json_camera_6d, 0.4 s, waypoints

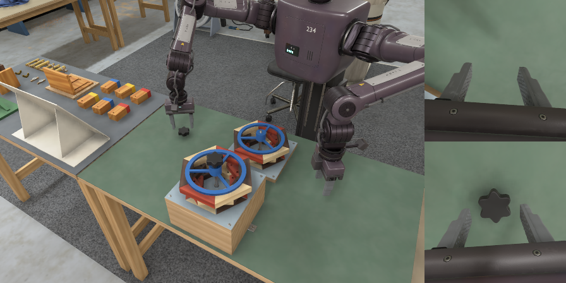R -121 -67 1265, 6 76 65, -100 6 2, 64. L 338 128 940, 6 76 65, 5 65 -76, 60. Base. Camera 822, -5 -75 -65
{"right": {"position": [-0.121, -0.067, 1.265], "rotation": [0.027, 0.651, -0.758, -0.998, 0.061, 0.017], "gripper": 0.064}, "left": {"position": [0.338, 0.128, 0.940], "rotation": [0.997, -0.077, 0.002, 0.052, 0.649, -0.759], "gripper": 0.060}, "base": [0.000, 0.000, 0.000]}

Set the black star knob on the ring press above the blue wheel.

{"right": {"position": [-0.120, -0.044, 1.286], "rotation": [0.020, 0.660, -0.751, -0.998, 0.053, 0.021], "gripper": 0.024}, "left": {"position": [0.338, 0.128, 0.940], "rotation": [0.997, -0.077, 0.002, 0.052, 0.650, -0.759], "gripper": 0.060}, "base": [0.000, 0.000, 0.000]}
